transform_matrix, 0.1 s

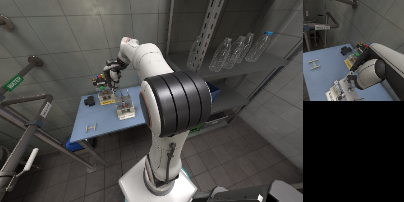R 575 -51 1055, -4 20 -98, 97 23 0, 2, tips 22 49 177, 22 81 179, 10 64 89, -14 61 80, -31 59 73. Base. Camera 3 103 1461, 54 -46 -70, -65 -76 0
matrix: -0.223 0.974 -0.044 0.575 0.953 0.228 0.201 -0.051 0.205 0.003 -0.979 1.055; gripper: 0.002; thumb: 0.022 0.049 0.177; index: 0.022 0.081 0.179; middle: 0.010 0.064 0.089; ring: -0.014 0.061 0.080; little: -0.031 0.059 0.073
base: 0.000 0.000 0.000

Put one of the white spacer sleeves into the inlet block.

matrix: -0.223 0.974 -0.044 0.575 0.953 0.228 0.201 -0.050 0.205 0.003 -0.979 1.047; gripper: 0.000; thumb: 0.024 0.061 0.173; index: 0.024 0.070 0.175; middle: 0.009 0.064 0.089; ring: -0.015 0.061 0.080; little: -0.030 0.059 0.073
